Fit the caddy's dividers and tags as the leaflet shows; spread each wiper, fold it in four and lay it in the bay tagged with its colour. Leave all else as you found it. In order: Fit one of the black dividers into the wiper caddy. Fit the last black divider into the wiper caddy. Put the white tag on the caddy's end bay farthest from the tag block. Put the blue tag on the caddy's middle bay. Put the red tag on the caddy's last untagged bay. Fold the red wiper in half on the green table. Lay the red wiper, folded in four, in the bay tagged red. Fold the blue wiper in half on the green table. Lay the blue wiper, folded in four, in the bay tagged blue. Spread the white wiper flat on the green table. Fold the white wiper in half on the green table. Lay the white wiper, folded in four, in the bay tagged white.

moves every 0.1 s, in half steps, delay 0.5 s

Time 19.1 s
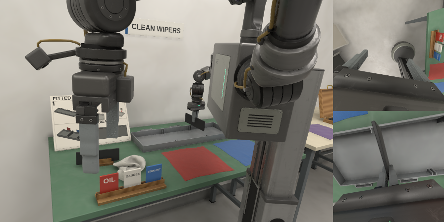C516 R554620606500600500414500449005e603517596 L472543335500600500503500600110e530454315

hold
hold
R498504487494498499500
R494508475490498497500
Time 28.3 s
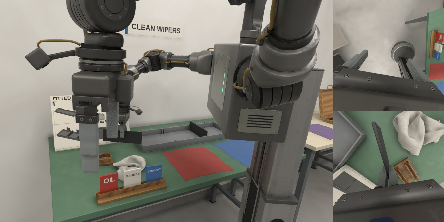C516 R452616522499600500491500400005e483522564 L472543335500600500503500600110e530454315

R590502603502546499500e620494571
R584504605502546499500e622490560
R580506603500544500500
R577510600500542500500
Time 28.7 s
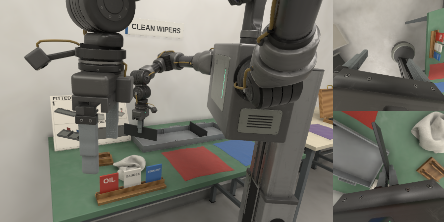C516 R472617541500600500459500409005e501523584 L472543335500600500503500600110e530454315

R574512592500540500500
R568516584500536500500
R559516568502530499500
R546514550502524499500
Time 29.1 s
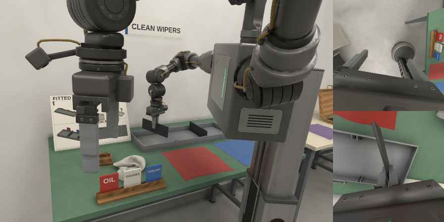C516 R490617562500600500432500426005e527522599 L472543335500600500503500600110e530454315

R528508529500514500500
R512502513500506500500
hold
hold
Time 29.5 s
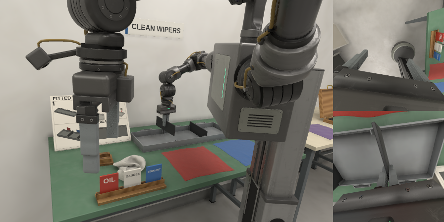C516 R505620580500600500415500447005e550521605 L472543335500600500503500600110e530454315

hold
hold
R502504489496500498500
R503506480491500494500
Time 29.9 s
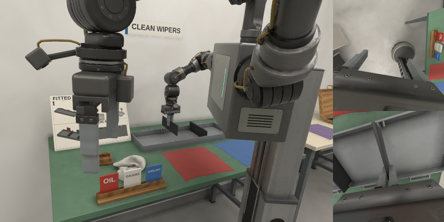C516 R511622586500600500411500455005e559521605 L472543335500600500503500600110e530454315

R505506479488500494500
R506506481489500495500
R503512488
R500518497
R496516508
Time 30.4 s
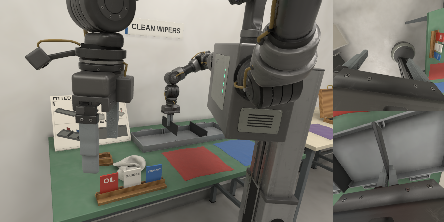C516 R511622585500600499411500455005e558521605 L472543335500600500503500600110e530454315

R495510511
R496508508504500502500
R498510501508502504500
R498514501512502506500
